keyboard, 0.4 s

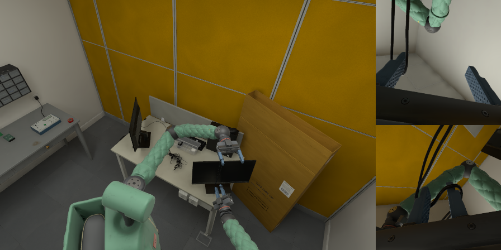R 223 1198 690, -16 -2 99, -71 70 -10, 27. L 255 902 673, 14 0 -99, 99 0 14, 93. Camera 1793, 2 69 72, 100 -3 0

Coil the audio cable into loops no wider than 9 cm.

R> s2 i9 q4 l40 L> d1 f19 s3
